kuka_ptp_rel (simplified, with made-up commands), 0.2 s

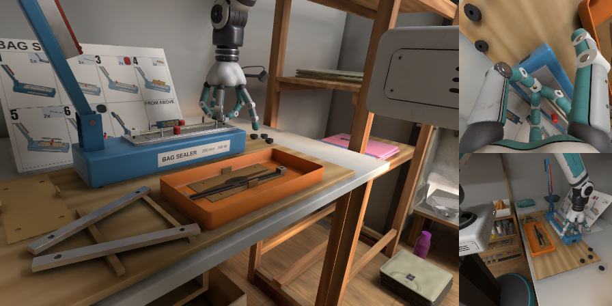R joints -4 42 99 0 39 -89, 609 36 96, 0 0 -100, -5 100 0, 17, tips 0 -17 132, 89 -29 145, 9 14 132, -9 14 133, -98 -32 141. Torso joints 785. Base. Camera 34 494 264, 72 -61 -33, -63 -78 6

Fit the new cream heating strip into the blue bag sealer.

PTP_REL {A1 0.01, A2 0.52, A3 -0.08, A4 0.00, A5 -0.44, A6 -0.01}
GRIP(2.9)
